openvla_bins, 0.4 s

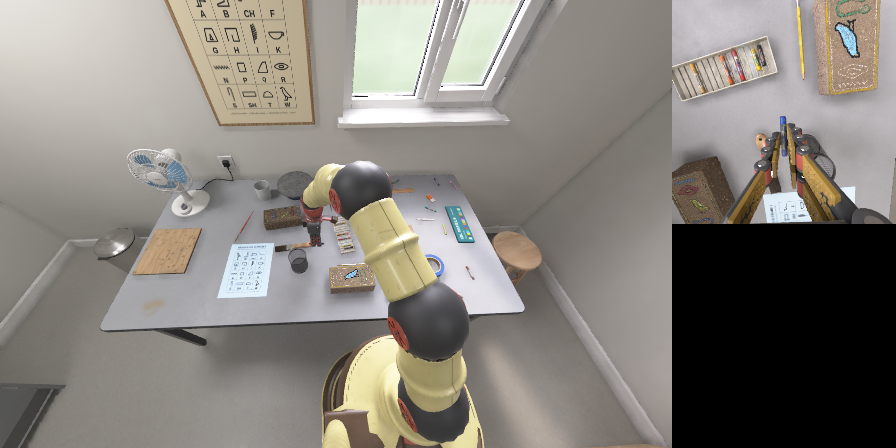R -88 80 1015, -2 61 79, -1 79 -61, 10. Base. Head -3 53. Camera 992, 0 -60 -80

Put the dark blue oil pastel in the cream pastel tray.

189 107 187 128 108 102 14 128 128 128 128 128
